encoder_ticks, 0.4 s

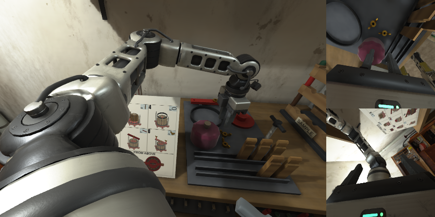R joints -10 11 -28 141 -90 72 66, 168 60 273, -25 96 11, -50 -3 -86, 110. L joints 99 49 -106 89 -84 81 12, 493 269 164, 0 0 -100, -45 -89 0, 36. Torso joints 474. Base. Head 57 38. Camera 87 73 520, 43 66 -61, 84 -54 0
1930,2172,1733,3653,1022,2863,2802,110,3178,2601,838,3063,1094,2966,2188,36,474,0,0,2048,2699,2479

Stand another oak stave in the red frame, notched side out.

1926,2173,1733,3649,1023,2863,2795,110,3155,2434,866,2994,1104,2965,2175,36,477,0,0,2048,2699,2479
